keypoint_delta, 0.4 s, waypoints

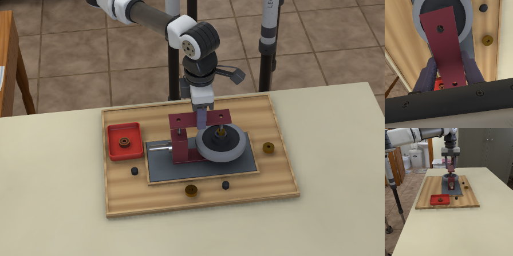R 6 1067 1048, 0 100 -1, 13 -1 -99, 41. Base. Camera 1227, -1 73 69, 100 1 0

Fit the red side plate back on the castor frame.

R500510499500501490498501510 B500500500
